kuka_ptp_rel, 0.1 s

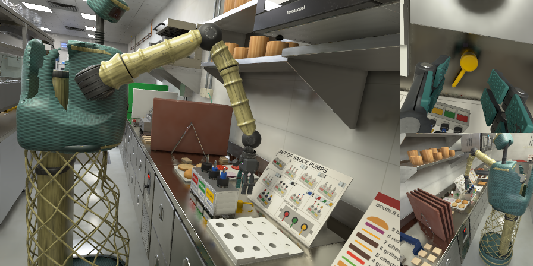R joints 122 3 -12 98 20 -26 152, 744 -360 96, -1 0 -100, 0 100 0, 56. Torso joints 834. Base. Camera 241 -1396 544, 24 95 -19, 97 -23 11

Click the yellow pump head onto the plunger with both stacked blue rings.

PTP_REL {A1 -0.92, A2 -0.63, A3 -0.55, A4 -0.29, A5 2.47, A6 0.17, A7 0.03}
SET_torso({t1 1.2})
